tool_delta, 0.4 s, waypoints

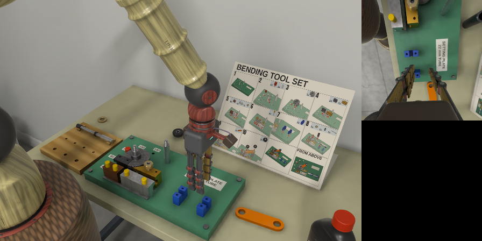R 40 647 681, 0 100 -1, 56 0 83, 43. Base. Camera 754, -2 55 83, 100 3 0

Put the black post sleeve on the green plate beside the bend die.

R599617498500501506500 B500500500
